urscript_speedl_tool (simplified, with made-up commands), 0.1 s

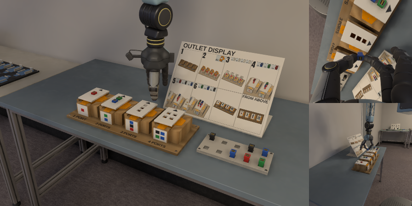R 8 433 934, 0 100 4, 10 -4 99, 15, tips 0 -20 175, 30 94 176, 0 18 177, -30 95 176. Camera 577, 1 46 89, 100 -1 0

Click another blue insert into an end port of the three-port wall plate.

speedl(in_tool([0.102, 0.023, -0.014, -0.01, -0.05, 1.08]), a=5)
rq_move(255)
set_thumb([0.000, 0.000, 0.000])
set_index([0.000, 0.000, 0.000])
set_middle([0.000, 0.000, 0.000])
set_ring([0.000, 0.000, 0.000])
